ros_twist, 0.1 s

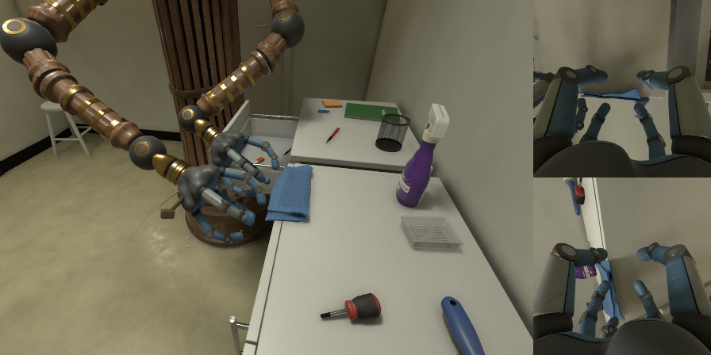R 799 -301 790, 74 51 -43, -65 41 -64, 77, tips 0 -49 179, 49 0 179, 0 49 179, -48 0 179. L 686 -186 788, 84 35 -43, -55 53 -64, 78, tips 0 49 179, 49 0 179, 0 -49 179, -49 0 179. Camera 1188 -504 1223, -67 45 -59, 56 83 -1

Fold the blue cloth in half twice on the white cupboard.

right_twist: {linear: {x: 0.046, y: 0.036, z: 0.010}, angular: {x: 0.00, y: 0.00, z: 0.00}}
right_gripper: {position: 0.070}
right_thumb: {thumb_x: 0.000, thumb_y: 0.049, thumb_z: 0.000}
right_index: {index_x: -0.046, index_y: 0.000, index_z: 0.001}
right_middle: {middle_x: 0.000, middle_y: -0.046, middle_z: 0.001}
right_ring: {ring_x: 0.046, ring_y: 0.000, ring_z: 0.001}
left_twist: {linear: {x: 0.044, y: 0.046, z: 0.000}, angular: {x: 0.00, y: 0.00, z: 0.00}}
left_gripper: {position: 0.070}
left_thumb: {thumb_x: 0.000, thumb_y: -0.064, thumb_z: -0.004}
left_index: {index_x: -0.064, index_y: 0.000, index_z: -0.001}
left_middle: {middle_x: 0.000, middle_y: 0.051, middle_z: 0.001}
left_ring: {ring_x: 0.055, ring_y: 0.000, ring_z: 0.000}
